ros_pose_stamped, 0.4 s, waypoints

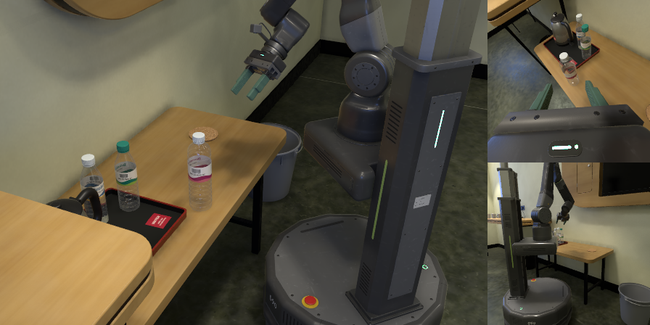R 196 302 801, -27 73 -62, 96 21 -16, 64. Camera -1026 803 1408, 78 -32 -53, -37 -93 2
pose: {position: {x: 0.1962, y: 0.3017, z: 0.8012}, orientation: {x: -0.591, y: -0.680, z: -0.211, w: 0.379}}
gripper: {position: 0.0643}

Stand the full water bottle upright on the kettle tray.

pose: {position: {x: 0.1462, y: 0.4142, z: 0.7794}, orientation: {x: -0.579, y: -0.761, z: -0.180, w: 0.232}}
